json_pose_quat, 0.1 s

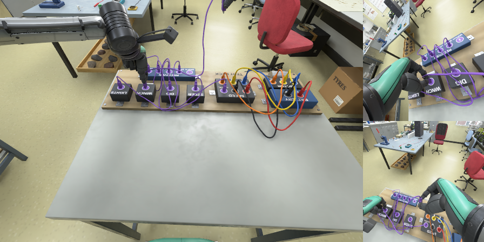R 619 -108 292, 4 54 -84, 100 -6 1, 2, tips 14 35 125, 16 59 126, 7 45 65, -10 42 58, -22 41 53. L 602 123 85, 2 2 -100, -99 -15 -2, 0, tips 16 -40 123, 22 -53 125, 7 -45 63, -10 -42 56, -22 -41 51. Base. Head 0 40. Camera 160 -1 401, 64 0 -77, 0 -100 0
{"right": {"position": [0.619, -0.108, 0.292], "rotation": [0.191, -0.697, -0.660, -0.207], "gripper": 0.002, "thumb": [0.014, 0.035, 0.125], "index": [0.016, 0.059, 0.126], "middle": [0.007, 0.045, 0.065], "ring": [-0.010, 0.042, 0.058], "little": [-0.022, 0.041, 0.053]}, "left": {"position": [0.602, 0.123, 0.085], "rotation": [0.015, -0.757, 0.653, -0.002], "gripper": 0.000, "thumb": [0.016, -0.040, 0.123], "index": [0.022, -0.053, 0.125], "middle": [0.007, -0.045, 0.063], "ring": [-0.010, -0.042, 0.056], "little": [-0.022, -0.041, 0.051]}, "base": [0.000, 0.000, 0.000], "head": [0.000, 0.697]}

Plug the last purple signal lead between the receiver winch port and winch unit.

{"right": {"position": [0.621, -0.107, 0.291], "rotation": [0.191, -0.697, -0.660, -0.206], "gripper": 0.000, "thumb": [0.016, 0.044, 0.122], "index": [0.017, 0.049, 0.123], "little": [-0.021, 0.041, 0.052]}, "left": {"position": [0.597, 0.126, 0.068], "rotation": [0.009, -0.757, 0.653, 0.011], "thumb": [0.018, -0.056, 0.117], "index": [0.019, -0.036, 0.117], "ring": [-0.010, -0.042, 0.057], "little": [-0.021, -0.041, 0.051]}, "head": [0.003, 0.695]}
